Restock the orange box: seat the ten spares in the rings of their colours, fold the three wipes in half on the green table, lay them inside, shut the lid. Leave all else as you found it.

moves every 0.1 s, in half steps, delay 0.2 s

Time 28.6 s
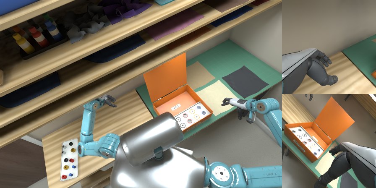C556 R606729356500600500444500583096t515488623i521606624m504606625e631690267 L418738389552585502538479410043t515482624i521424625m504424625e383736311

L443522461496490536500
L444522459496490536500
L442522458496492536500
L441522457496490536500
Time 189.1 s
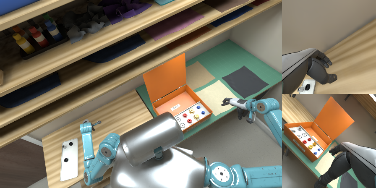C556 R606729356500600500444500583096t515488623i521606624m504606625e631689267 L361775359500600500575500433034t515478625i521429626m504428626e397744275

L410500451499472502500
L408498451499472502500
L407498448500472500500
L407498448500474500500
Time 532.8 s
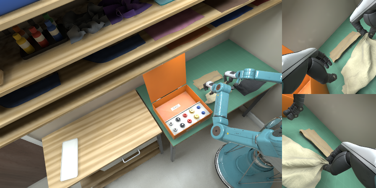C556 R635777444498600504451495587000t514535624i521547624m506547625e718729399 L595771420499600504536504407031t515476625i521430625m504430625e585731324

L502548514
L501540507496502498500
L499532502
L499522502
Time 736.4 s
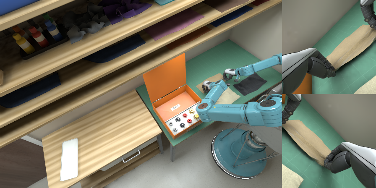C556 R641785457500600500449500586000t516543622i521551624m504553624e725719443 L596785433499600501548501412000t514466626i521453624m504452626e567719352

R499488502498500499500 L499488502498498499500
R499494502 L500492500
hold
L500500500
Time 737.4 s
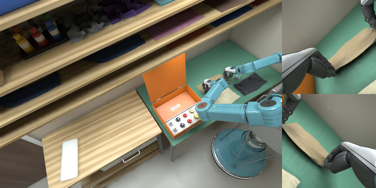C556 R641781457500600500449500586000t516543622i521551624m504553624e725717445 L596781433500600500548500413000t514466626i521453624m504452626e566718353

R495476511 L495474511
R494470513e496480513 L493468510500502500500e489480508
R494462513 L493462510e488478507
R495458511 L495460511e490480506
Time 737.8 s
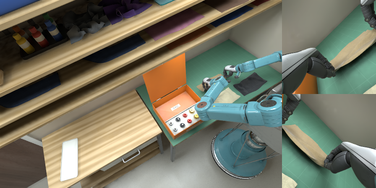C556 R640777459500600500449500586000t516543622i521551624m504553624e724715446 L595776435500600500548500412000t514466626i521453624m504452626e564715354

R496458507 L496458507e490482506
R497456505 L498456504e489482504
R499456502 L499456502e489482504
R500454500 L500456500501500498500
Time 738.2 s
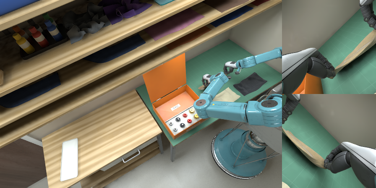C556 R639768461500600500450500586000t516543622i521551624m504553624e724711449 L594768436500600500548500412000t514466626i521453624m504452626e562711355

R501456498 L501458498
R501456498 L503456499
R501456498 L501456498
R504456497 L502456496
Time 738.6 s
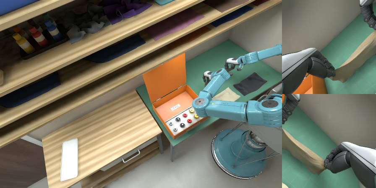C556 R639758461500600500449500586000t516543622i521551624m504553624e725707451 L594758436500600501548500412000t514466626i521453624m504452626e560708356

R504456497 L503456495
R503456495 L504454495
R504454493 L506454492e492476507
R504454491 L506454492
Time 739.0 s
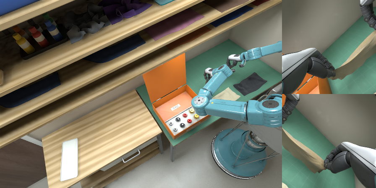C556 R640749460500600500449500586000t516543622i521551624m504553624e725704452 L595749435500600500548500412000t514466626i521453624m504452626e559705357

R505460489 L505460489
R507464490 L505464489
R506470492e501482507 L504470491
R504478493 L505478494
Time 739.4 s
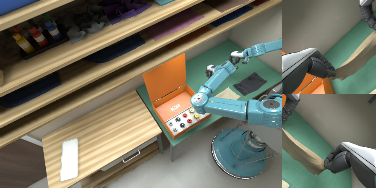C556 R641740458500600500449500586000t516543622i521551624m504553624e725700454 L596740433500600501548500412000t514466626i521453624m504452626e558701357

R502490496 L503490495
R501498498
L500500500
hold
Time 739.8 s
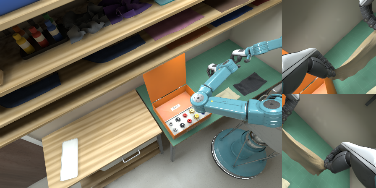C556 R641737457500600500449500586000t516543622i521551624m504553624e725698454 L597737432500600500548500412000t514466626i521453624m504452626e557700358

hold
hold
hold
hold
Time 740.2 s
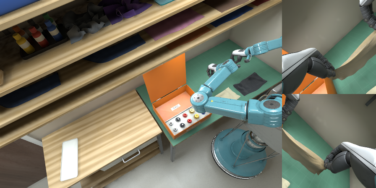C556 R641737457500600500449500586000t516543622i521551624m504553624e725698454 L597737432500600500548500412000t514466626i521453624m504452626e557700358

R500500500502498501500
hold
R500500500500500500500
R500498500 L500498500
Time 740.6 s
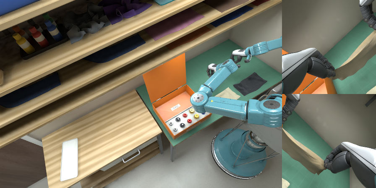C556 R641737457500600500449500586000t516543622i521551624m504553624e725698454 L597737432500600500548500412000t514466626i521453624m504452626e557700358

R500488500 L500488500
R500478500 L500476500499500502500
R500470500 L500470500
R500472500 L500470500
R498482499 L500482500
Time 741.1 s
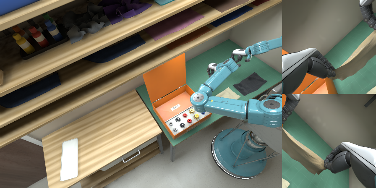C556 R641735457500600500449500586000t516543622i521551624m504553624e725698455 L597735432500600500548500412000t514466626i521453624m504452626e557699358

L500494500
hold
hold
B500501500
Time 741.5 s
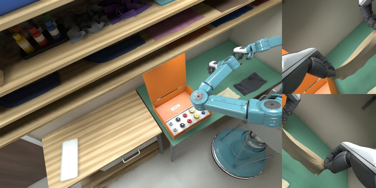C556 R641731457500600500449500586000t516543622i521551624m504553624e724696455 L597731432500600500548500412000t514466626i521453624m504452626e557697359

B500506500
R500500500 B499515500
B498526500
R497500496503498499500 B498535500
B498544500
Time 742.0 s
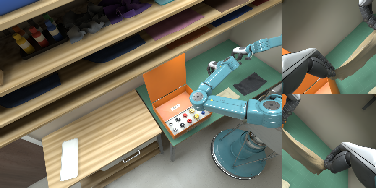C556 R638731455500600500449500586000t516543622i521551624m504553624e719696452 L594731430499600500548500412000t514466626i521453624m504452626e552697356

R498500499500500500500 B497551499
B497557499
B497562500
B497565500
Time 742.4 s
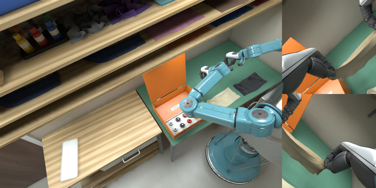C556 R624731445500600501449499586000t516543622i521551624m504553624e706696444 L579731421499600500548500412000t514466626i521453624m504452626e539697348

R499500502 B496567499
B496567499
B496565500
R500500500 B497561500
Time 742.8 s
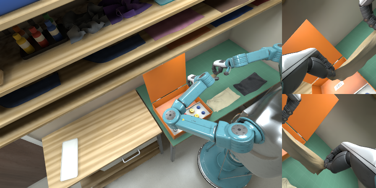C556 R596731428500600500449500586000t516543622i521551624m504553624e676696424 L552731403500600500547500412000t514466626i521453624m504452626e509697329

B497557500
B497551500
B498543499
B498535499
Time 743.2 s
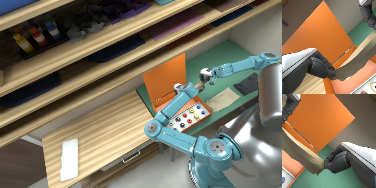C556 R574731414500600501449500586000t516543622i521551624m504553624e654696410 L529731389500600500547500412000t514466626i521453624m504452626e487697315

B499526500
B499516500
hold
hold
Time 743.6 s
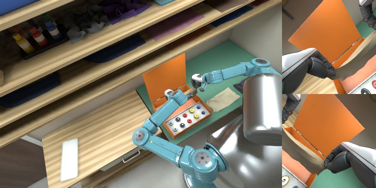C556 R563731406500600501449499586000t516543622i521551624m504553624e645696405 L518731382500600500547500412000t514466626i521453624m504452626e478697310

hold
hold
hold
hold
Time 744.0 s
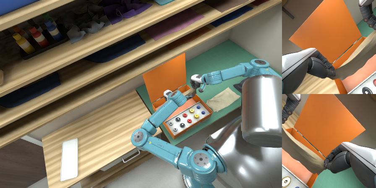C556 R562731406500600501449499586000t516543622i521551624m504553624e644696404 L517731381500600500547500412000t514466626i521453624m504452626e477697309

hold
hold
hold
hold
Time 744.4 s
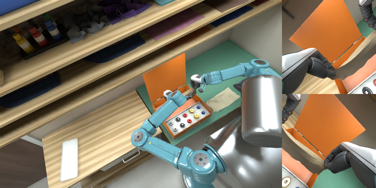C556 R562731406500600501449499586000t516543622i521551624m504553624e644696404 L517731381500600500547500412000t514466626i521453624m504452626e477697309

hold
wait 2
R499506497 L499506497
R497512496 L497512496
R496518494 L496518494
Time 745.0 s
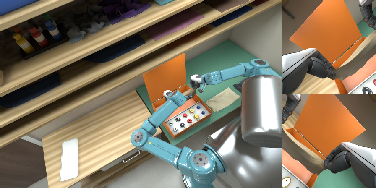C556 R562731406500600501449499586000t516543622i521551624m504553624e644696404 L517731381500600500547500412000t514466626i521453624m504452626e477697309

R497524492 L497524492
R495530491500502500500 L496530489
R495532491 L495532491500498500500
R495532491 L495534491
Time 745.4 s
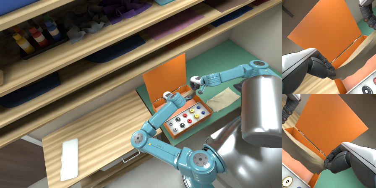C556 R561735404500600501449499586000t516543622i521551624m504553624e644699403 L516735380500600500547500412000t514466626i521453624m504452626e476699306

R497532492 L497534492
R500534491 L500534491
R502534492498502499500 L500534491
R501534494 L502534492
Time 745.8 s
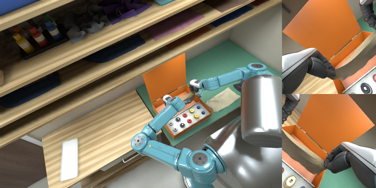C556 R560742403500600501450500587000t516543622i521551624m504553624e643703401 L516742378500600500548500412000t514466626i521453624m504452626e477703303

R501536494500500500500 L501534494
R501534494 L501534494
R504534493e504510495 L502534492
R504532493 L504532493
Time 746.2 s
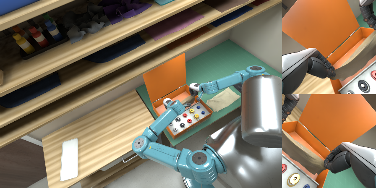C556 R560749401500600500450500587000t516543622i521551624m504553624e643706400 L516749377500600500548500412000t514466626i521453624m504452626e477705302

R504532493 L504532493e501508494
R504534491 L505532494
R504534491 L504532493
R505530494 L505530494
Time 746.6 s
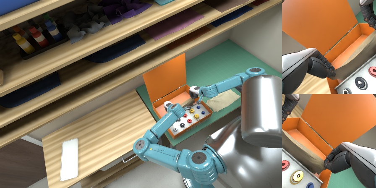C556 R561756400500600500450500587000t516543622i521551624m504553624e644708399 L516756375500600500548500412000t514466626i521453624m504452626e478708300

R505528494 L505526494
R503522495 L503520495
R502516496 L502514496
R501508498
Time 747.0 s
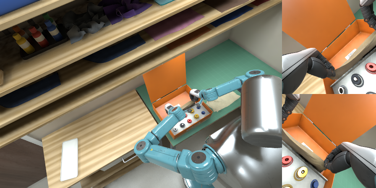C556 R562762398500600500450500587000t516543622i521551624m504553624e645711397 L517762374500600500548500412000t514466626i521453624m504452626e479711298

L500502500
hold
hold
hold
R498500504 L498502504
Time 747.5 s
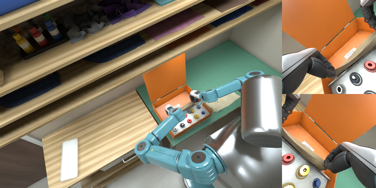C556 R562764398500600500450500587000t516543622i521551624m504553624e646712396 L518764373500600500548500412000t514466626i521453624m504452626e479712298

R496500509 L496502509
R490502515502500501500 L493504514503500499500
R489504519503500504500 L491506518504500502500
R490506520503500504500 L489510519504500502500
R489510522504500502500 L488510521504500502500
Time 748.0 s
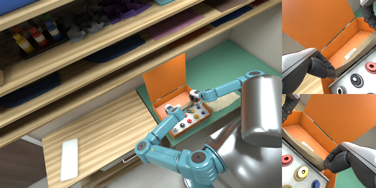C556 R561765400500600501450499587000t516543622i521551624m504553624e645712396 L516764375500600501548501412000t514466626i521453624m504452626e479712298

R488512521504500502500 L488512521504500502500
R489514519504500502500e493498501 L490516520504500502500
R491518518504500502500 L491518518504500502500
R491520518504500502500 L490520515505500503500
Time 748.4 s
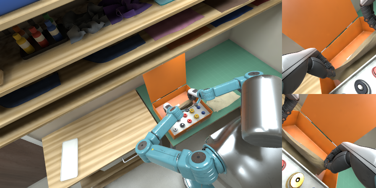C556 R559766404498600503450497587000t516543622i521551624m504553624e644713396 L514766379499600503548503412000t514466626i521453624m504452626e480712299

R492524516504500502500i499495498 L490522515
R490524515505500503500 L490524515504500502500
R491524513 L491522518504500502500e505502507
R491522513503500504500 L492522516504500502500
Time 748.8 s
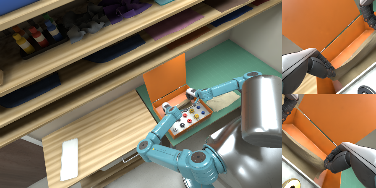C556 R557771408497600506451493587000t515543622i521551624m504553624e642714395 L512771383497600506548506413000t514466626i521453624m504452626e482714300

R492522516503500504500 L490522515505500503500
R492522516505500503500 L490522515505500503500
R490522515505500503500 L490522515504500502500
R490522515 L491522513504500502500
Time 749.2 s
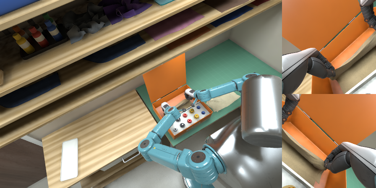C556 R555776411495600508451490586000t515543622i520551624m504553624e641716394 L510776387495600509548510413000t514466626i521453624m504452626e483716301

R492522516504500502500 L493522514504500502500
R493522514504500502500 L491522513504500502500
R493524514 L493524514504500502500
R491522513502500501500 L493524514
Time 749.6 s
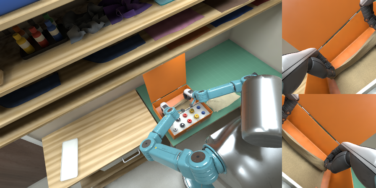C556 R553780414494599511451488586000t515543622i520551624m504553624e640717393 L508780390494599511548512413000t514466626i521453624m504452626e485717302

R491520513 L491522513
R495520511e487500498 L492518512
R496516507 L496514509
R497510505 L497512505
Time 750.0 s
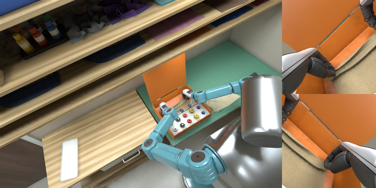C556 R551785418493599512451486586000t515543622i520551624m504553625e637719391 L506785393493599512548514413000t514466626i521453624m504452626e488719304

R498506504
hold
hold
hold
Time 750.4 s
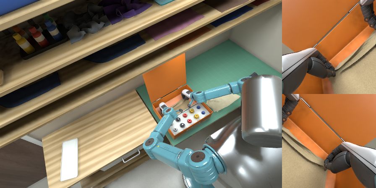C556 R551787418493599512451486586000t515543622i520551624m504553625e636719391 L506787394494599512548514413000t514466626i521453624m504452626e489720304

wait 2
Li499508497
R500500500t501501499i500500499m500501499 Lt502484495i500502499m500500498
R501498498t500491501i501509501m500509500 L501498498t501497497i500489501m500488500
Rt500484502i501515501m500514501 Lt501507498i500483501m500486500
R501498498t500485502 L501498498t500510499i499482500m500483500
R501498498i500508501m500508501 L501498498i500488500m500489500
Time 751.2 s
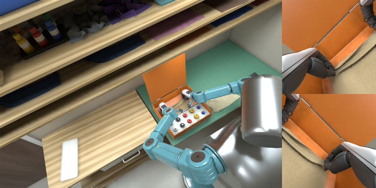C556 R551787418493599512451486586003t515539623i521557624m504558624e636719391 L506787394494599512548514413002t515463625i521447625m504445625e489720304

R501498498 L502498496i500495500m500495500
R501498498m500501500
R502498496 L501498498
L501498498
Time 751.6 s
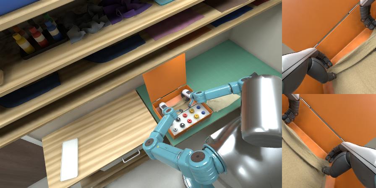C556 R551787418493599512451486586026t515527624i521567626m504568625e636719391 L506787393493599512548514413026t515474624i521432625m504432626e488720304

hold
hold
hold
R500492500 L500494500498500499500
R500484500498500499500 L500486500
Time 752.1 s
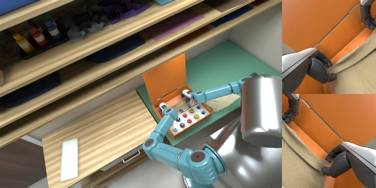C556 R551787418493599512451486586026t515526624i521567626m504568625e637719391 L506786393493599512548514413026t515474624i521432626m504433626e488720304

R503476499 L501476498498500499500e489484504
R504472497496500498500 L504472497496500498500
R503470495495500497500 L504470495495500497500
R505472494493500496500 L504472493493500496500
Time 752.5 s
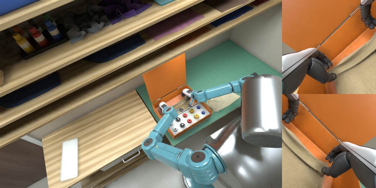C556 R551783417494599511451487586026t515526624i521567626m504568625e637718392 L507783393494599511548513413026t515474624i521432626m504433626e487718304

R506476492493500496500 L503476490493500496500
R506480492494500495500 L504480491493502496500
R504484491 L504484491495500497500
R504490493496500498500 L504490493496500498500
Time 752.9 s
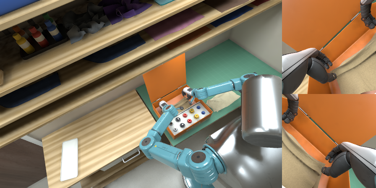C556 R553777416496600506451492587026t515526624i521567626m504568625e639715394 L507777391496600507548508413026t515474624i521432626m504433626e485715304

R502496496 L502496496
L500498500
hold
hold
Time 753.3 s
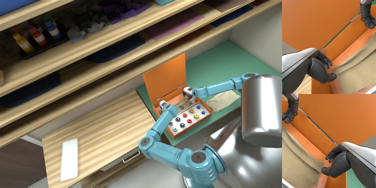C556 R553775414497600504451495587026t515526624i521567626m504568625e639714395 L508776390498600504548505412026t515474624i521432626m504433626e484714304

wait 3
R504504497498500499500 L504506500498500499500
R506512492496500498500 L510512498496500498500
R508520488495500497500 L514520498493500496500
R509526487494500495500 L517526497493500496500
R507530486492500494500e494504499 L516530499491500496500
